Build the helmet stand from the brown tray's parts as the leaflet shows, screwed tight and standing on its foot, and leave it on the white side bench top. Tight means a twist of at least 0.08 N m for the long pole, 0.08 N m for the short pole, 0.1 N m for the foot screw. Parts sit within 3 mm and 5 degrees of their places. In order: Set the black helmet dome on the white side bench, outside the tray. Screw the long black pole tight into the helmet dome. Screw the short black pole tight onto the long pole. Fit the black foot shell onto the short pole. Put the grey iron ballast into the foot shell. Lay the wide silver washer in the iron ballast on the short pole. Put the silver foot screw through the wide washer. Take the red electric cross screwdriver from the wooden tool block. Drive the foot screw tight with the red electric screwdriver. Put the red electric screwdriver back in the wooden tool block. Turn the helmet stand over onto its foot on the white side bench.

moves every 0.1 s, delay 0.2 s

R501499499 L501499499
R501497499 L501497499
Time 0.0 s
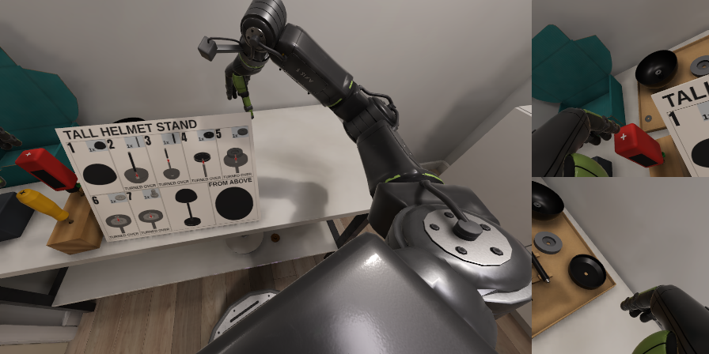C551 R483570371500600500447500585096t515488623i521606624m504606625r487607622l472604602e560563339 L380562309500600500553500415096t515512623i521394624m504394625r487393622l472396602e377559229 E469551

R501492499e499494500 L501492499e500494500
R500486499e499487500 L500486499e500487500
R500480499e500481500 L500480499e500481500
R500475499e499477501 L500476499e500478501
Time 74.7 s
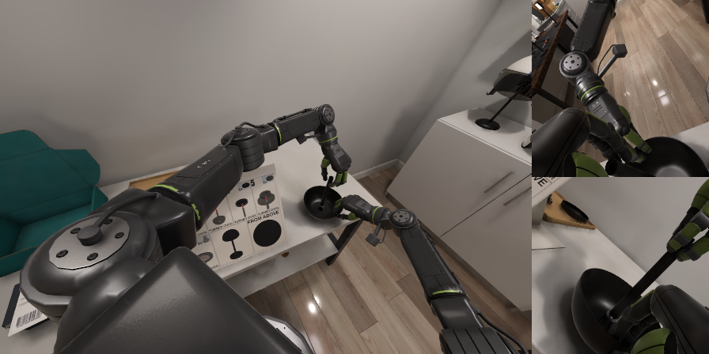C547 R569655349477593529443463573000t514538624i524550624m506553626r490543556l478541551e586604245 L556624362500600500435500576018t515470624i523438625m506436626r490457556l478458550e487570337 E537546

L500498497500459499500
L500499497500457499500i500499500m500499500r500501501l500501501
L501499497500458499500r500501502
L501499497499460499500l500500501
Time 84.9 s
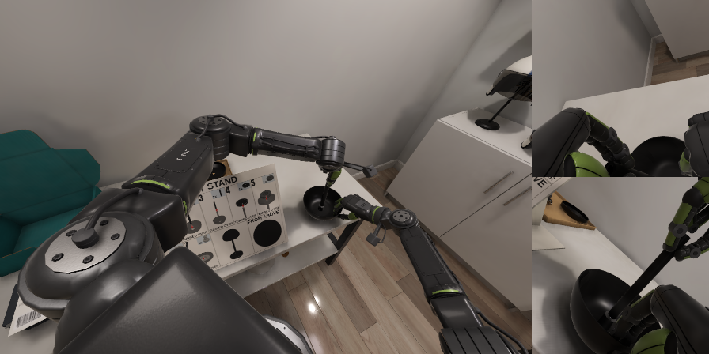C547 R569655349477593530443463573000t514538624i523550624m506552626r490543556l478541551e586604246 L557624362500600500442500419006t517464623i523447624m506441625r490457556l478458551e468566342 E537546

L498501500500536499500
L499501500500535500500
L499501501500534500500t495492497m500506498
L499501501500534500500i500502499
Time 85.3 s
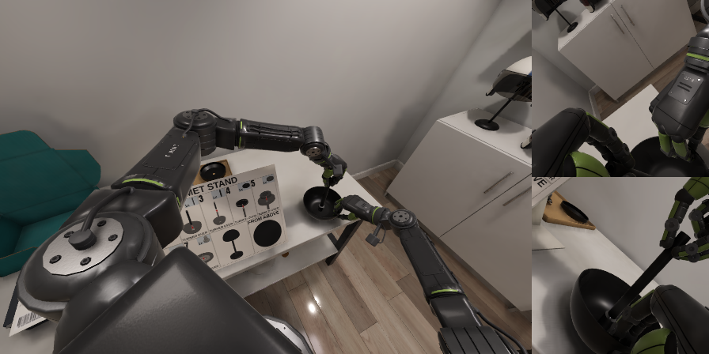C547 R569655349477593530443463573000t514538624i523550624m506552626r490543556l478541551e586604246 L557625362500600500406500467006t517464624i523446624m506441625r490457556l478458551e460563343 E537546

L499501501500535500500t495493497i500501499m500506498
L500500501500540500500m500506498e525524494
L500500501500544500500m500507497e536527490
L499501499500543500500t496490497i499503500m500508497
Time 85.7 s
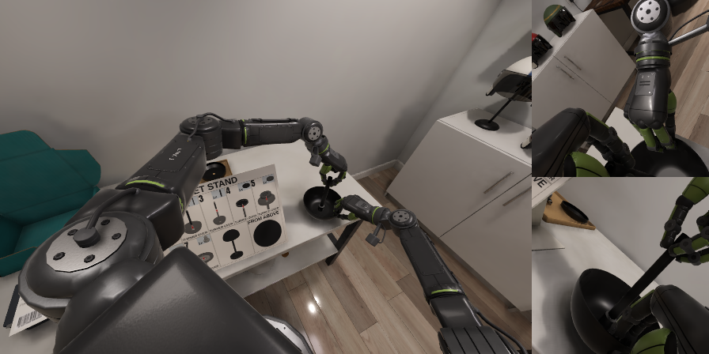C547 R569655349477593529443463573000t514538624i524550624m506552626r490543556l478541551e586604246 L557625362499600501402499518006t516464624i523446624m506440625r490457556l478458551e463566343 E537546

L499501499500539500500
L499500500500537501500i500503499
L499500500500528501500t499495498i500501499m500504498
L499500499500514500500t501500500i500499500m500501500
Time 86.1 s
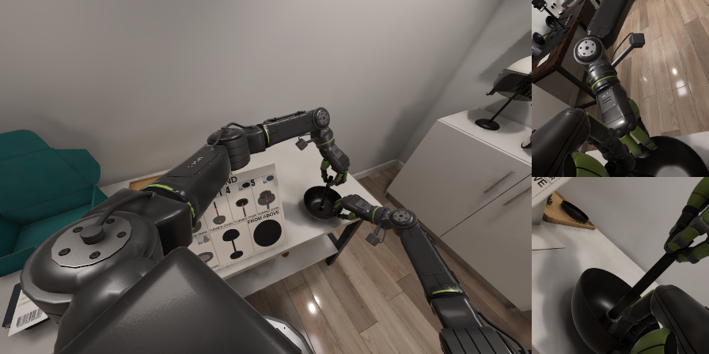C547 R569655349477593529443463573000t515538624i524550624m506552626r490543556l478541551e586604246 L557625362501600501429500571006t515464624i523447625m506440625r490457556l478458551e479572339 E537546

Lt500502500i500497500m500498500
L498500499500500501500t500504500i500495500m500496500
L499500499500492501500t500505500i500495500m500496500
L500499498500478501500t500503500
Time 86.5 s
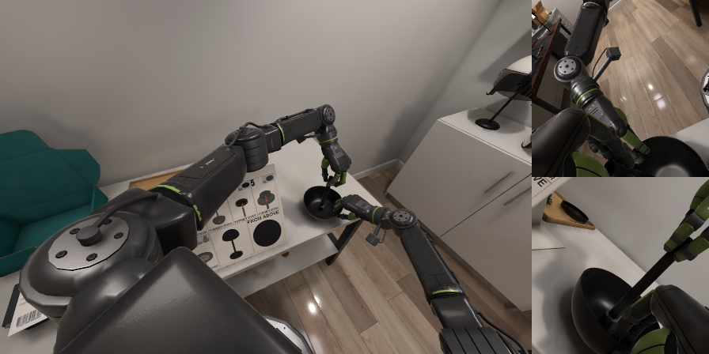C547 R569655349477593529443463573000t514538624i524550624m506552626r490543556l478541551e586604246 L556625362501600500444501583010t516466624i523445624m506437625r490457556l478458551e490570336 E537546

L499499497500468500500m500499500e455508512
L499498497500464499500
L500498497500460499500
L501498497500457499500m500501500
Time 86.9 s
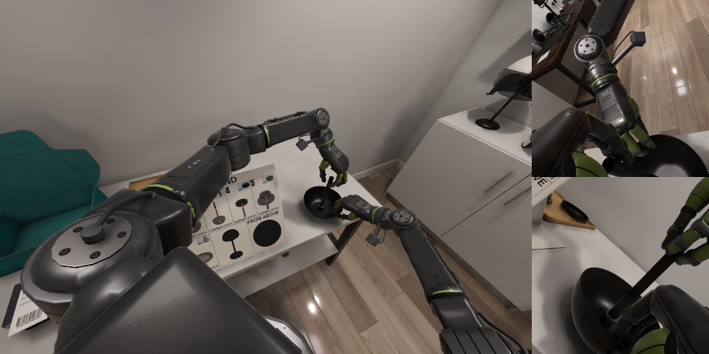C547 R569655349477593529443463573000t514538624i524550624m506552626r490543556l478541551e586604245 L556625362499600500420499560017t516469624i523441624m506434625r490457556l478458551e479572339 E537546

L501499497500458499500e470493504
L501499497499461499500
L501498497499463499500e489497501
L501498498499462500500
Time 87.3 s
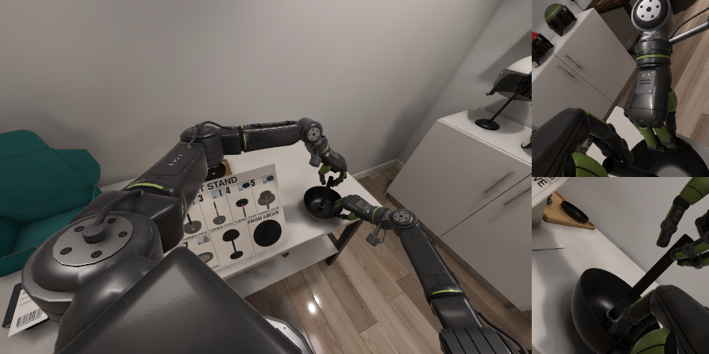C547 R569655349477593529443463573000t514538624i524550624m506552626r490543556l478541551e586604246 L557625362500600501400500503017t516470624i523441624m506435625r490457556l478458551e463571341 E537546

L501499499499461500500
L501499499500461500500
L501499499500456500500
L501498500500449500500
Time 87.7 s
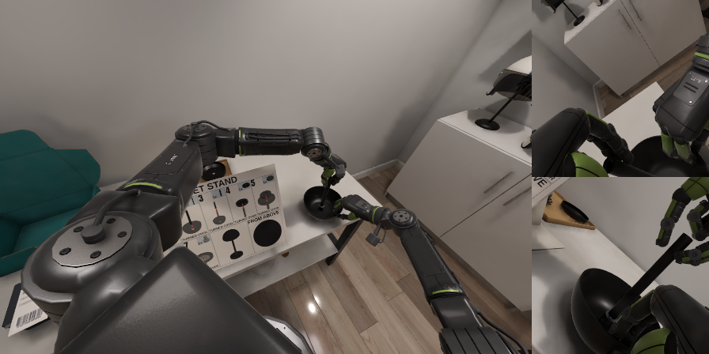C547 R569655349477593529443463573000t514538624i524550624m506552626r490543556l478541551e586604246 L557625362500600499414500449017t516470624i523441624m506435625r490457556l478458551e459571342 E537546

L501499501501445501500e540508494
L502499500501444501500
L501498500500443501500e552505487
L500498500500443501500
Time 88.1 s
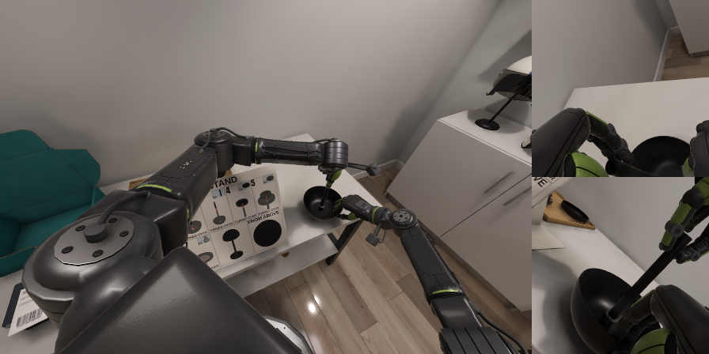C547 R569655349477593529443463573000t514538624i523550624m506552626r490543556l478541551e586604246 L557625362501600500471500404017t516470624i523441624m506435625r490457556l478458551e470574340 E537546

L500498500500443501500i500497500r500500501l500500501
L499499499500443501500t499499501i501499501m500502500r500502506l501502505e554498475
L499499499500449500500t499497501i501501501m500505500r500502510l501503509
L499498500500459500500t500496500m500505500l501502507
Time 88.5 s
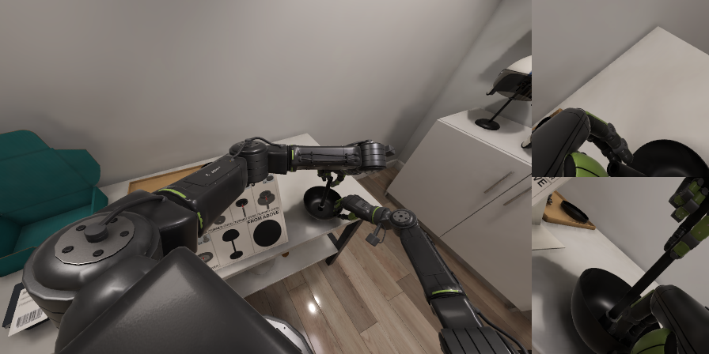C547 R569655349477593529443463573000t514538624i524550624m506552626r490543556l478541551e586604246 L557625363501600500552499415018t516470624i523439624m506435625r490458557l478459551e491577334 E537546

L498499499500465500500t500498500i500501500m500502500e537487478
L498498499500473500500t501494498i499501499m500501499
L499498499500485500500t501489497i499503499m500502498r500500497l500499498
Lt502485495i499505498m499505497l501500497
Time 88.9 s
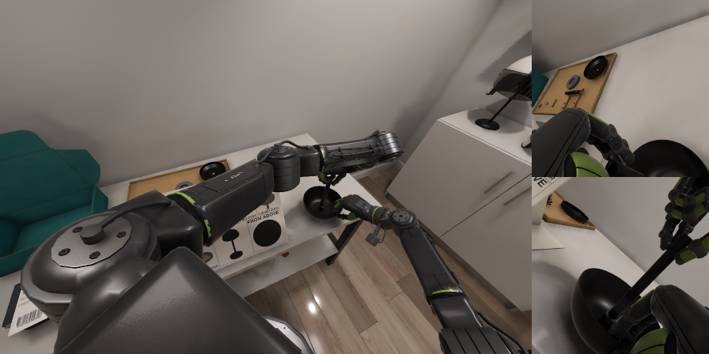C547 R569655349477593529443463573000t514538624i524550624m506552626r490543556l478541551e586604246 L557625363500600500591500459013t515468625i524441625m506440625r490459566l479461559e508573324 E537546

Lt501488496r500500497l501499497
Lt501489496i499504499m500507497r500500497l501499498
Ll501500498
L498498499500502500500r500500497l500500498
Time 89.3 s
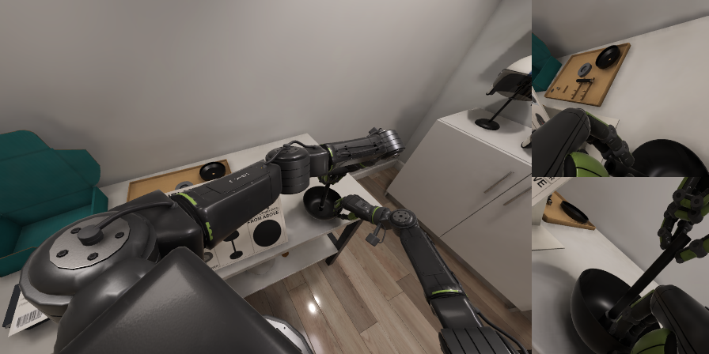C547 R569655349477593530443463573000t514538624i524550624m506552626r490543556l478541551e586604246 L557625363500600500594500466007t515464623i523444624m506439625r490459562l479460556e512571321 E537546

L498498499500514500500i500502499l500500498e487502512
L498499499500528500500r500499497l500500498
L498499498500536500500
L498499498500543500500t499489497m499506498r500499498l500499498
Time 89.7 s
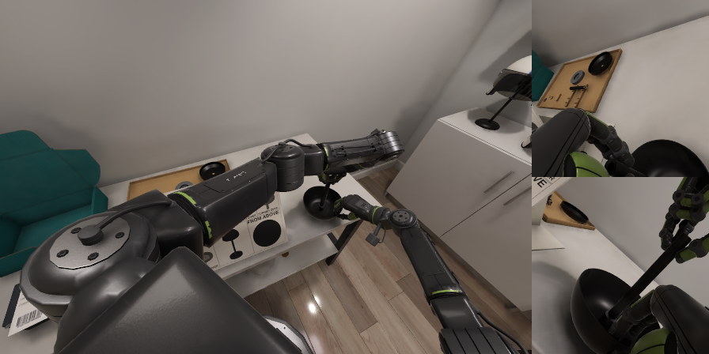C547 R568655349477593530443463573000t514538624i524550624m506553626r490543556l478541551e586604246 L557625363500600500589500454007t516464623i523444624m507440624r490459559l479460554e509571323 E537546

L499500498500551500500e457498525
L499500497500556501500
L498500497500557501500r499499499l500499499
L498500497500557500500e448492517
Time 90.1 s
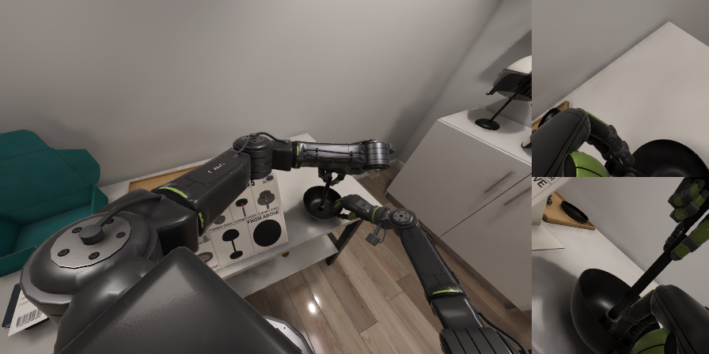C547 R569654349477593530443463573000t514538624i524551624m506553626r490543556l478541551e586604246 L557625363501600500540500409007t516464624i523444624m506440624r490458557l478459551e493573334 E537546

L498500498499557500500
L498500498499556500500
L498500498500555499500t497490496i499503499r500499499e460494505
L498500498500550499500e472488504
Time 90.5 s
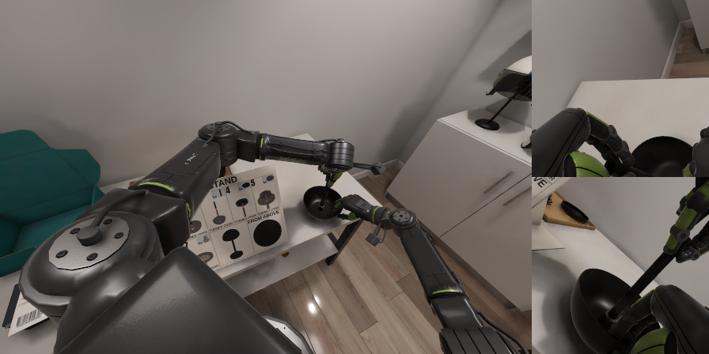C547 R569655349477593529443463573000t514538624i524550624m506553626r490543556l478541551e586604246 L557625362499600500460500409007t517463624i523444624m506440625r490458556l478458551e473570341 E537546

L498500499500543499500
L499500499500538499500
L499500500500536500500
L499500500500536500500t496491497
